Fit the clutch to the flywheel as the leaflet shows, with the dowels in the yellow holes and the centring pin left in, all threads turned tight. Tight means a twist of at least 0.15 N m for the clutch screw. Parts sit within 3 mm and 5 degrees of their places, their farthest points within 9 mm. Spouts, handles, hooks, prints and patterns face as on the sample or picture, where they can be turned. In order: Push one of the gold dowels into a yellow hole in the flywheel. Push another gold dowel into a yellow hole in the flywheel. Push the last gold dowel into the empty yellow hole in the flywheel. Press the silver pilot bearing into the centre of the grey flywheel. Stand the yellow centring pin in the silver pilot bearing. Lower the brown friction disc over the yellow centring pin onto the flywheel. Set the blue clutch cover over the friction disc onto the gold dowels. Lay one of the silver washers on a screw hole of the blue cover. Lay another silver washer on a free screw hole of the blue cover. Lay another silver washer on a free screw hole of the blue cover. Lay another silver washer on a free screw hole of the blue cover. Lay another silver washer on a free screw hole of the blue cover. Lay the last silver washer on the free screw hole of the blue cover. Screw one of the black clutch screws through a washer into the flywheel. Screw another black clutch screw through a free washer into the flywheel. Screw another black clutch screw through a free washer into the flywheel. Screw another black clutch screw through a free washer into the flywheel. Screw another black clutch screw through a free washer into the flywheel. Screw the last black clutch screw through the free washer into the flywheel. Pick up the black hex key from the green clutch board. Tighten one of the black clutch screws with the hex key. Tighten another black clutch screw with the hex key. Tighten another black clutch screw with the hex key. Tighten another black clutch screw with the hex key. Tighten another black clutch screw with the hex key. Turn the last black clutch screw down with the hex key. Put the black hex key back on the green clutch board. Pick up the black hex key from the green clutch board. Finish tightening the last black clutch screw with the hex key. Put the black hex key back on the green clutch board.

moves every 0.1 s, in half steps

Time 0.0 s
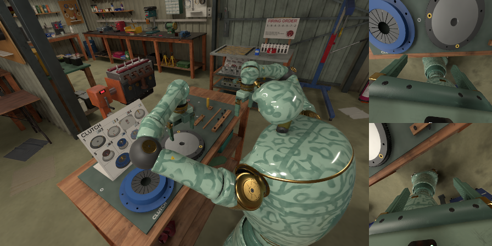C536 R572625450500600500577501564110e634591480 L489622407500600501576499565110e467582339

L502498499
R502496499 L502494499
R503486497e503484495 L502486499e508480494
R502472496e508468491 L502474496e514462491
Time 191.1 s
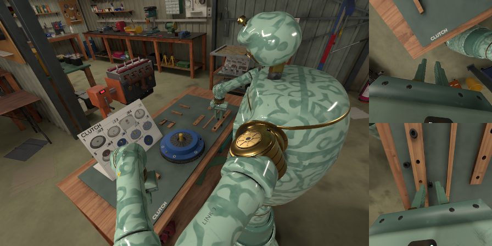C536 R549674505500600501408500540025e616592503 L457633332499600501597500523021e485581264

R500510500
R500504500
hold
hold
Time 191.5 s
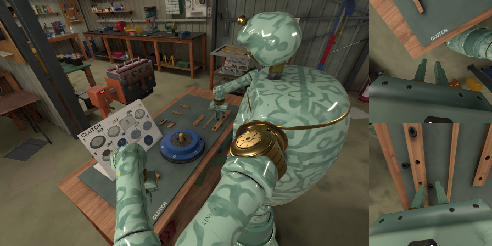C536 R549675505500600501408500540025e616593503 L457633332499600501597500523021e485581264

R500500500500502500475
hold
R500500500500500500500
hold
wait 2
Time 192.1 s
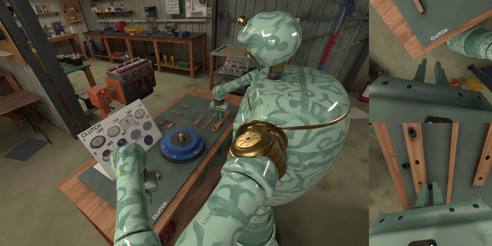C536 R549675505501600501409500541012e616594503 L457633332499600501597500523021e485581264

R500488500
R500474497
R496464493500496500500
R491460484500492500500
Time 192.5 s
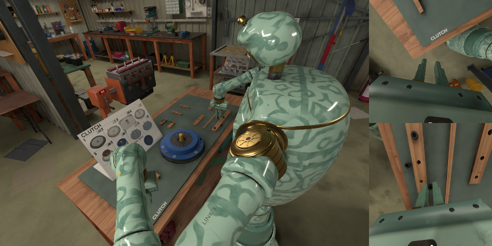C536 R549672505500600502409500541012e616590504 L457633332499600501597500523021e485581264

R481460461500484500500
R467466439499474498500
R458472425499468498500
R454476418500466500500
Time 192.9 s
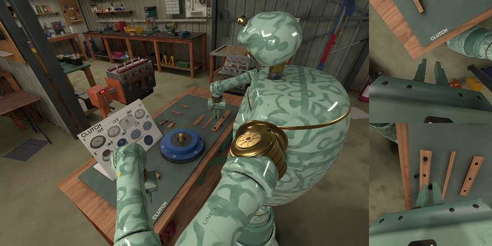C536 R542663492501600501403501523012e612596503 L457633332499600501597500523021e485581264

R456480417500466500500
R454482418500466500500
R454484418498466501500
R456486417498466501500e425550482
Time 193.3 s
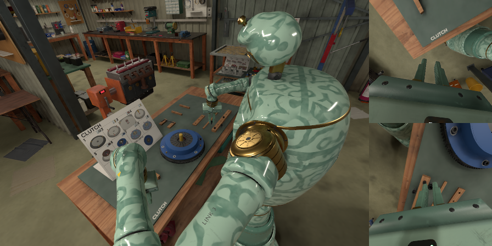C536 R532659474501600501400501497012e598609501 L457633332499600501597500523021e485581265

R456488417500466500500e417546479
R456490420500466500500e414536476
R454492418500464500500e413530471
R456494417498466501500e412524467
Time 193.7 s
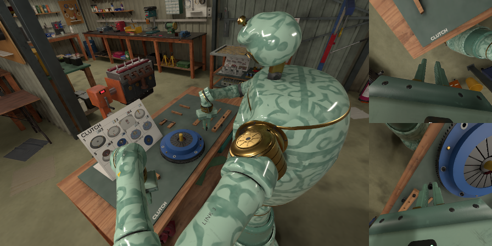C536 R522657456501600501404501470012e579618495 L457633332499600501597501523021e485581264

R456498417498466501500e415522462
R456500420500466500500e417518455
R456500417500466500500
R457504418498466501500e424504454
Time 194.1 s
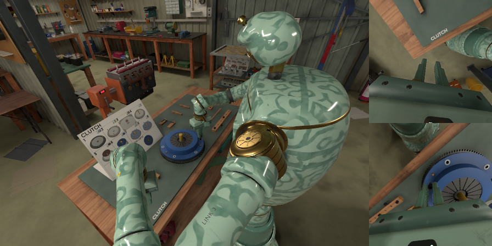C536 R511657438501600501415502447012e559621486 L457633332499600501597501523021e485581265

R464510429498470501500
R471518446498476501500
R482526466498486501500
R494530484498494501500
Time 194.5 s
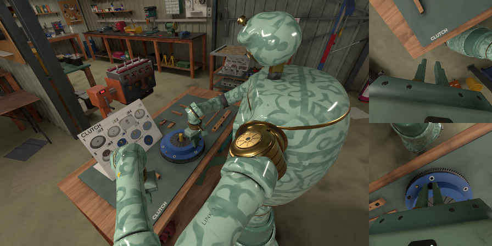C536 R504662425501600501427501432012e550624476 L457633332499600501597500523021e485581265

R499520496
R500506500500500500500
hold
hold
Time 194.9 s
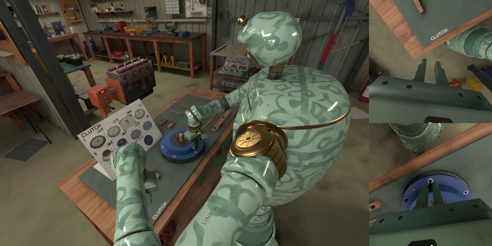C536 R504664425501600501427501431012e551626475 L457633332499600501597500523021e485581264

R503506500503500503500
R503512500504500505500
R501514502503500503500
R500514500
